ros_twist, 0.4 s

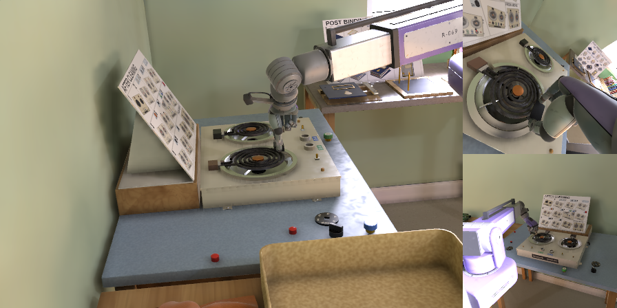R 633 162 134, -1 6 -100, 9 -99 -6, 15, tips 15 22 121, 15 72 123, 7 32 70, -8 28 64, -17 31 56. Base. Camera 599 1459 662, 11 -91 -39, -99 -9 -8

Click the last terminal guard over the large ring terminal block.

twist: {linear: {x: 0.234, y: -0.032, z: 0.001}, angular: {x: 0.07, y: 0.00, z: 0.04}}
gripper: {position: 0.000}
thumb: {thumb_x: 0.000, thumb_y: 0.000, thumb_z: 0.000}
index: {index_x: 0.000, index_y: 0.000, index_z: 0.000}
middle: {middle_x: 0.000, middle_y: 0.000, middle_z: 0.000}
ring: {ring_x: 0.000, ring_y: 0.000, ring_z: 0.000}
little: {little_x: 0.000, little_y: 0.000, little_z: 0.000}
cmd_vel: {linear: {x: 0.000, y: 0.000}, angular: {z: 0.000}}
